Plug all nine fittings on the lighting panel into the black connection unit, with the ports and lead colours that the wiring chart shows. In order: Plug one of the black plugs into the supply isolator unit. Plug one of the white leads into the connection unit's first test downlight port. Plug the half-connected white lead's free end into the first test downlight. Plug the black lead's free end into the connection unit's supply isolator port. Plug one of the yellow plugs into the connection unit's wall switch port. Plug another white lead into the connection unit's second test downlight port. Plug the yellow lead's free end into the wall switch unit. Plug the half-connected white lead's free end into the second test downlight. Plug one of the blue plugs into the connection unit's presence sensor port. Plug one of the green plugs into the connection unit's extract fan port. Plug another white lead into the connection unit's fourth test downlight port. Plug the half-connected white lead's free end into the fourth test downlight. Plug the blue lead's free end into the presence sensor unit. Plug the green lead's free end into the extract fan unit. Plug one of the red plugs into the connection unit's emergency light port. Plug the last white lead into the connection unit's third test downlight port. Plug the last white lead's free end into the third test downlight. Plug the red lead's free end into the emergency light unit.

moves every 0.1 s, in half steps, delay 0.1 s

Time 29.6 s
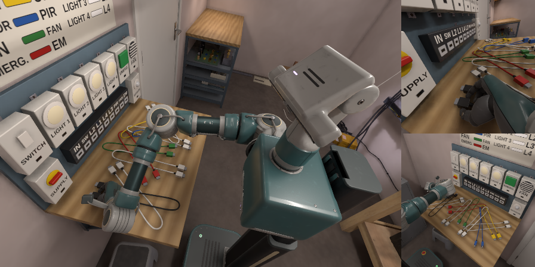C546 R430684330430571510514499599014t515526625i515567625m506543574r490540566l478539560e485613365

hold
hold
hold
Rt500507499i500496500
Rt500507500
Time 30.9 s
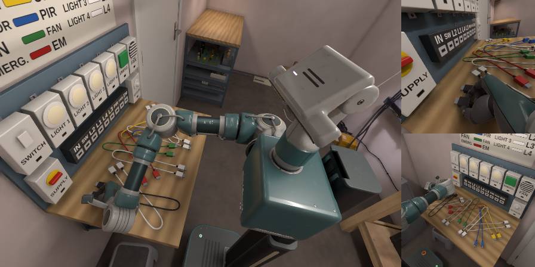C546 R430682330430571510513499599007t515532624i520564625m506544570r490540562l479539556e485611366

R487442484500506500500t502515495m500500497r500500497l500500498
R478458471501510503500m500500497l500500498e499506473
R466478463501512503500t502516495m500500497r500501497l500501498e500538459
R453492473502510501500t502518494i502482494m500500497l500501498e502548460
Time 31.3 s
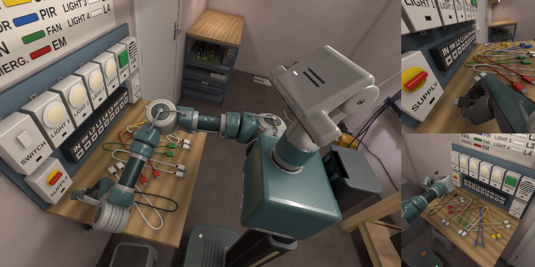C546 R426673326430571514518499598007t514532624i516564625m506544566r490540559l479539554e485611361

R449494487502506501500t502516495i502483495e504538467
R457498499t503520493i503480493m500501498r500501498l500501499e504534480
R472498503499500502500t503524491i504476491l500501499e505526493
R490500502499500502500t504527489i505473488m500501499r499501499
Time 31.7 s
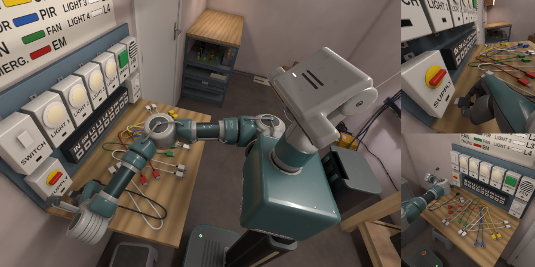C546 R416672324431571517522498597008t514532624i515564625m507544563r490541557l478541552e486618356

Ri505474489r499501499l500501499
Rt502519494i503482494m500501499
Rt502516495i503484495r500502499
hold
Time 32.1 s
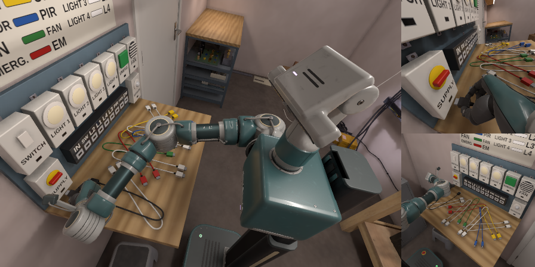C546 R416672324431570517522499597008t514532624i515564625m507545562r490542556l478542551e486618356

hold
R502498501
R501498503
hold
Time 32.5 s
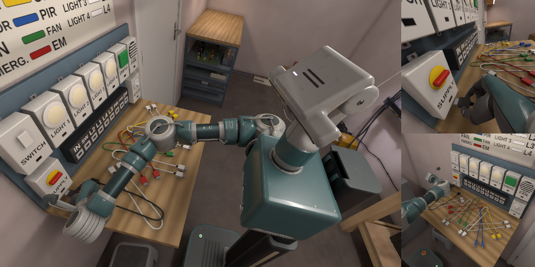C546 R416672325431570517522499597009t514531624i516564625m507546562r490543555l478542551e486618357

hold
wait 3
R498498499499502497500t502516495i502485495
R494496499498504495500t502514496i501486496
R491494500498506495500t502513496i501487496
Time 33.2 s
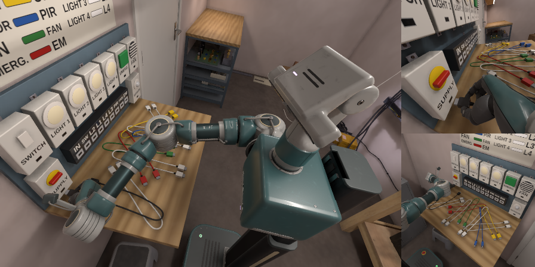C546 R415672325432571517523499597009t514531624i516564625m507546562r490543555l478542551e486618356

R493494501498506495500i501488496
R497496501t502512497
Rt501511497i502489497
hold
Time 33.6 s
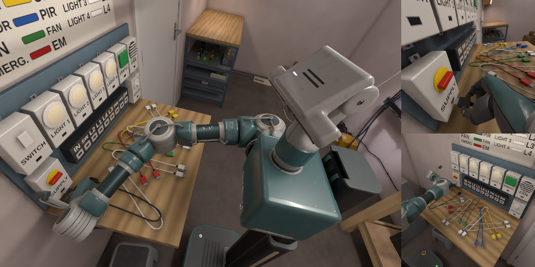C546 R414671325435573518526499596009t515531624i515564625m507546562r490543555l478542551e486617354

hold
hold
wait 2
R502500501
R501502503
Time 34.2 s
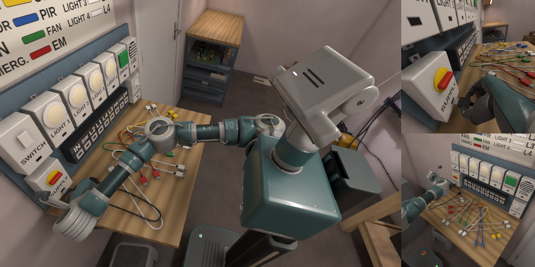C546 R414671325435573518526499597009t515531624i516564625m507546562r490543555l478542551e486617354

R498504504498502499500
R498504504
hold
Rt501511497i501490497
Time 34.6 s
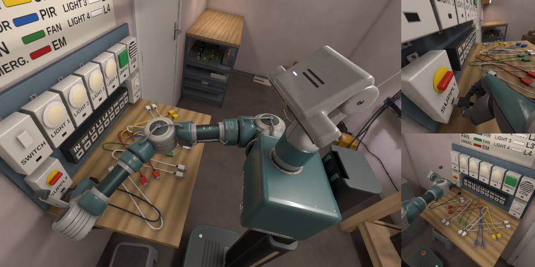C546 R413672326435574518527500596009t515531624i516564625m507546562r490543555l478542551e486618354

hold
hold
hold
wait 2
R497500501
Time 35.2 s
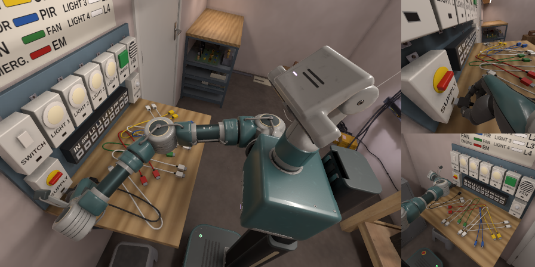C546 R413672326435574518527500596009t514531624i515564625m507546562r490543555l478542551e486618354

R495500502
R493500501
R494498499499498502500
R493498501
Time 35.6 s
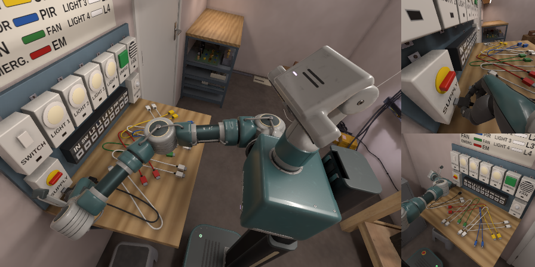C546 R411672326435574518527500596009t514531624i515564625m507546562r490543555l478542551e486618354

R492498503
hold
Rt502513496i502487496
R498500499t503515495i503485495
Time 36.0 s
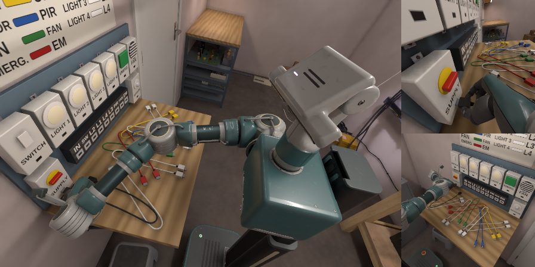C546 R410672327434573518526500596009t513532624i515564625m507546562r490543555l478542551e486618354

Rt503517494i503483494
R500500500500500500500t504519493i503481493
Rt504521493i503478492
Rt504526490i504474490m500499501
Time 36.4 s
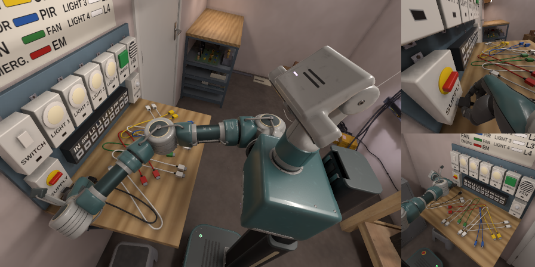C546 R410672327435574518526500596008t513532624i516564625m507546562r490543555l478542551e486618353

R498498499t506534485i506467485
R496498498t506535484i506466484
R493498497i507466483
R489500495i507465483
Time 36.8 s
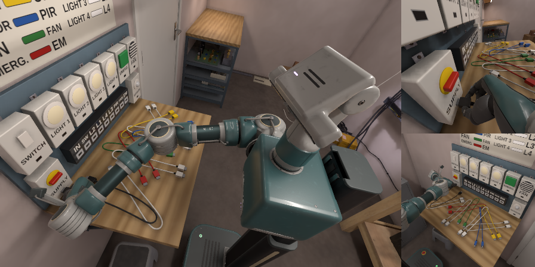C546 R410672327435574518527500596006t512533623i515564625m507545563r490543555l478542551e486618353

R484500491
R481500488
R478500486t508533484
R476500485
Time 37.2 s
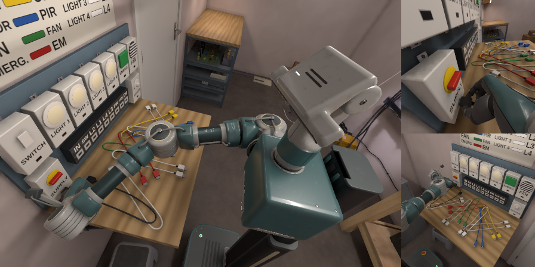C546 R408672326435574519528500596005t511536622i515567626m507545563r490543555l478542551e486618349

R474500484
R479500484
R480502485t508526487i508458481
R481502488
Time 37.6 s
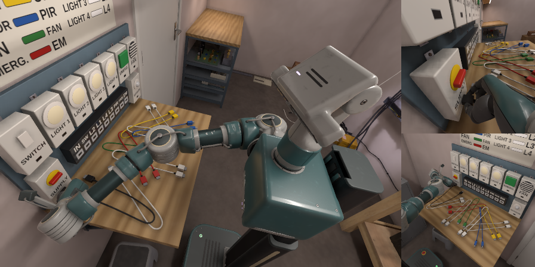C546 R406672324436574519528500596002t510543620i514574626m507545563r490543555l478542551e487619344

R489502495
R498500504
R506500511
R509500515
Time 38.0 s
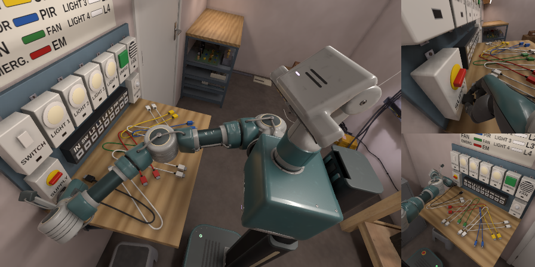C546 R406672325435574518527500596002t511542621i514572626m507545563r490543555l478542551e486618347

R508500512t508525487i508457482
Rt507528485i507460483
Rt507529486i507463484
R503500503
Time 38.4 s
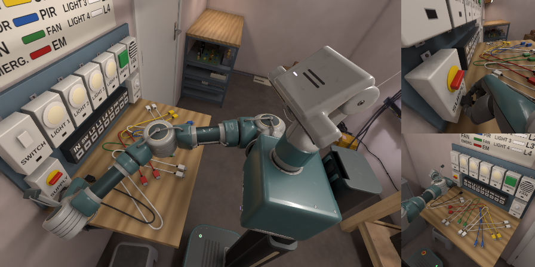C546 R407672326434573517526501597004t511537622i515568626m507545563r490543555l478542551e486618350

Rt506525489i505470489
R502500501t502510496i502488497
R503498499t500500499i499501500
R507490499t499499500i494502500
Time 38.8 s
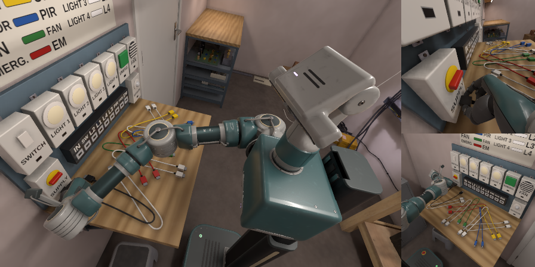C546 R407672326435574518527501596006t511535622i517568626m507545563r490543555l478542551e486618351

R521484496t500499500i498503500
R543474497500502500500i499502500
R563470501500506500500
R575480524500516500500t500499500i499499500m500500501r500499501l500500501
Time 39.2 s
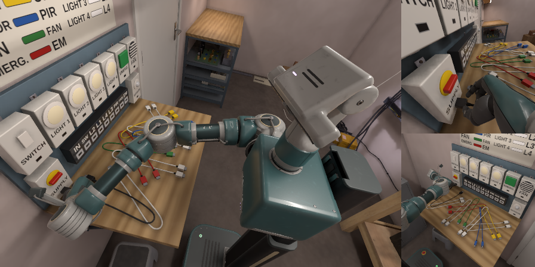C546 R415668326435573519528501596009t511534622i515571626m507545563r490543555l478542551e485615356

R580494548500524500500t502495501i500497499m500499505r500498504l500498504e500492555
R580508567500532500500t503494502m500500506l500499503e499472552
R576516577500534500500t503494502m500500506r500498506l501499504e500454546
R569520578500536500500i500499500m500500502r500500504e503458543
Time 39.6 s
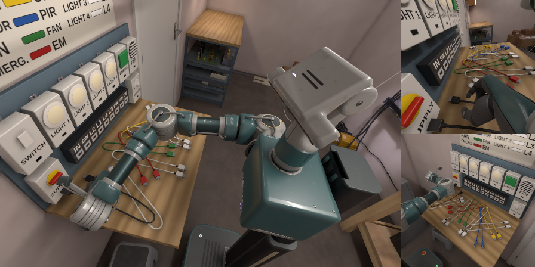C546 R431668338439573531546501589013t514528624i515568625m507544569r490541560l478541554e485610367

R563524575500536500500m500500502r500500503l501498504e506476542
R554526571500534500500m500500502r500500502e507490540
R547526568500530500500r500500502l501499503e507498538
R534520552501524498500m499500502r500500502l500500502e506494527
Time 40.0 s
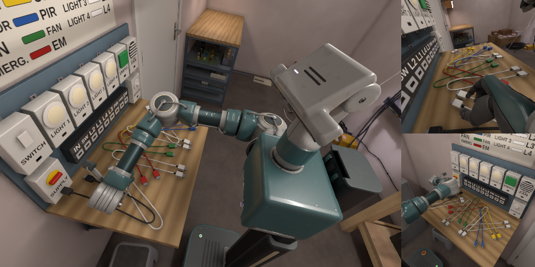C546 R442673354446572544565502576014t514527624i515568625m507544571r490541564l479539558e487606376

R522514534501516498500m499500502r500500502e500492509
R511508514m500500502e500492500
R505500504500504500500m500500502r500499501
R503496499
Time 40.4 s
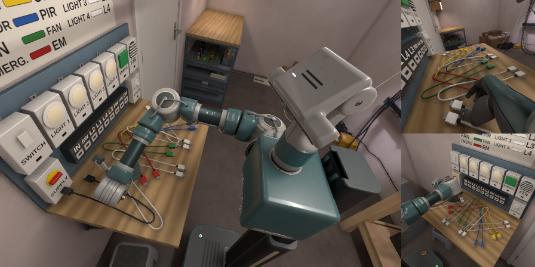C546 R445675359450572548570501571014t514527624i515568625m506544573r490541566l478539559e487604377

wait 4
R502498496
hold
hold
hold
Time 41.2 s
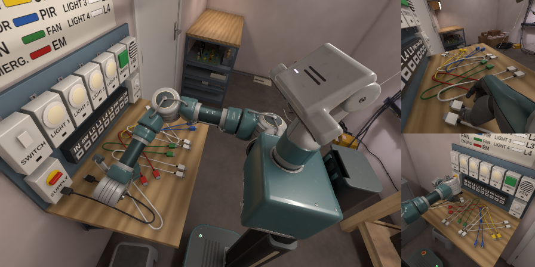C546 R445675359450572548570501571014t514527624i515568625m506544574r490540566l478539559e487605377

R496502505t501495500i500504500
R489504515502500501500
R479510528i500504500
R471512536503500499500t500498500
R467514540504500500500
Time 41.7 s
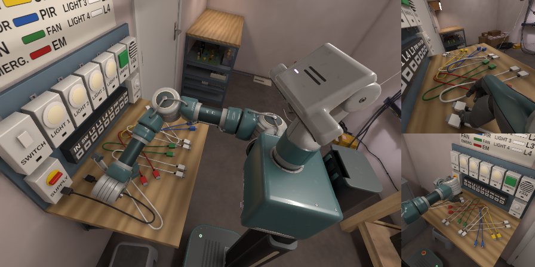C546 R442677363450572549570501571021t515522624i515572625m506544574r490540566l478539559e487605378

R470514539
R480516526
R490518513
R498518504
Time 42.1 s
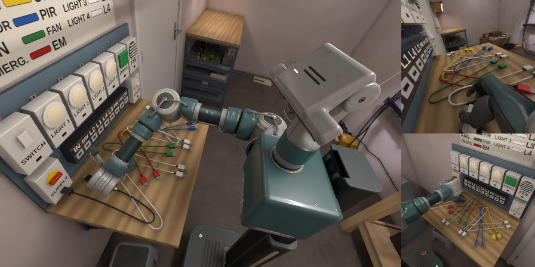C546 R437679370451571550571499571022t515522625i515572625m506544574r490540566l478539559e488607379

R501516498502500501500
R502510496
hold
R498500495
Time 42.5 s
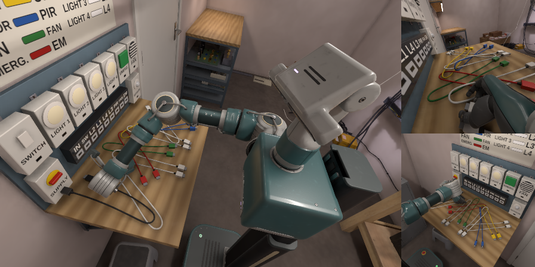C546 R436683370450571550571499571022t515522624i515572625m506544574r490540566l478539559e487609378

R495500491
R494500489
R494498489
hold
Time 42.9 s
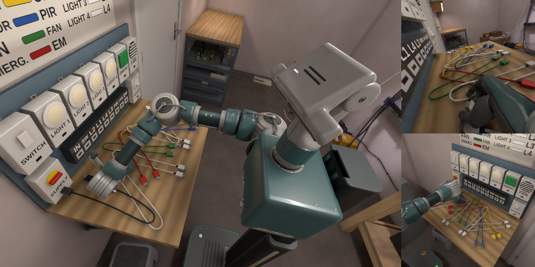C546 R435683369450571550571499571022t515522624i515572625m506544574r490540566l478539559e487610376

hold
R507500494
R511500490
R516500483
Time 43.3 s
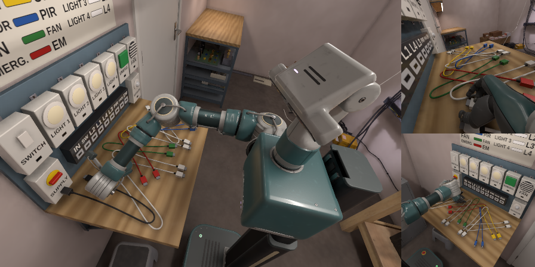C546 R435683368450571550571499571022t516522625i515572625m506544574r490540566l478539559e487610376

R520500480t499499500
R520500480
R519500482
R516500483
